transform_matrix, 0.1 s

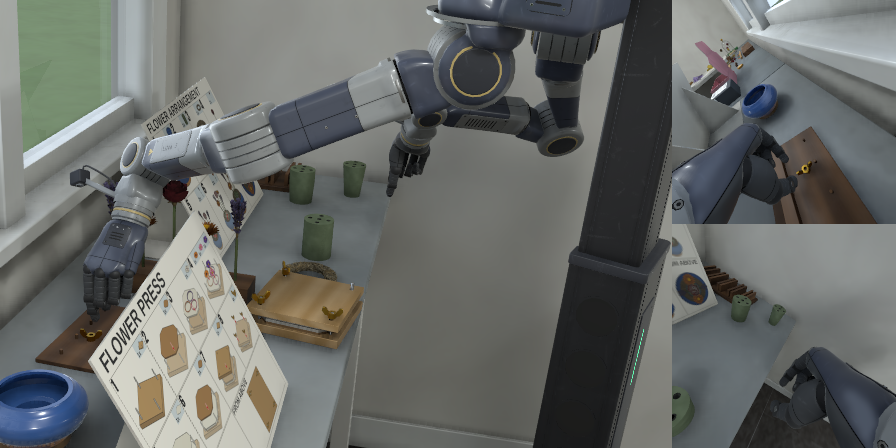R 394 -260 139, 14 7 -99, 42 -91 0, 12, tips 15 28 125, 15 66 125, 6 44 74, -10 40 66, -21 39 60. L 557 390 65, 7 2 -100, 33 -94 0, 11, tips 15 -28 125, 15 -65 126, 6 -43 74, -10 -40 66, -22 -39 60. Base. Camera -340 1307 730, 44 -82 -37, -86 -51 9
right matrix: 0.895 0.423 0.140 0.394 0.418 -0.906 0.065 -0.260 0.154 0.000 -0.988 0.139; gripper: 0.012; thumb: 0.015 0.028 0.125; index: 0.015 0.066 0.125; middle: 0.006 0.044 0.074; ring: -0.010 0.040 0.066; little: -0.021 0.039 0.060
left matrix: 0.941 0.331 0.066 0.557 0.330 -0.944 0.024 0.390 0.071 -0.001 -0.998 0.065; gripper: 0.011; thumb: 0.015 -0.028 0.125; index: 0.015 -0.065 0.126; middle: 0.006 -0.043 0.074; ring: -0.010 -0.040 0.066; little: -0.022 -0.039 0.060
base: 0.000 0.000 0.000

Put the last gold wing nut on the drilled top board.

right matrix: 0.896 0.423 0.139 0.394 0.417 -0.906 0.065 -0.260 0.154 0.000 -0.988 0.139; gripper: 0.011; index: 0.015 0.065 0.125; middle: 0.006 0.044 0.075; little: -0.022 0.039 0.060
left matrix: 0.944 0.323 0.066 0.556 0.322 -0.946 0.023 0.390 0.070 -0.001 -0.998 0.063; little: -0.021 -0.039 0.060
